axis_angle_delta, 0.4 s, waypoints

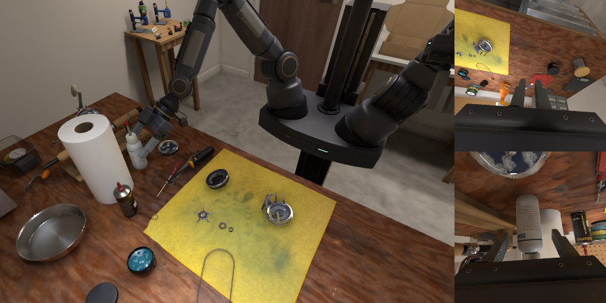R 603 -401 78, 78 -21 -59, 26 96 0, 77. L 340 253 322, 51 8 -86, -17 99 0, 16. Base. Camera 913 147 594, -60 -41 -69, -56 83 0

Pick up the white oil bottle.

right position: 0.8 -0.3 -0.6; rotation: -0.54 -0.75 0.38 0.2
left position: 0.0 0.0 0.0
base: 0.0 0.0 0.0
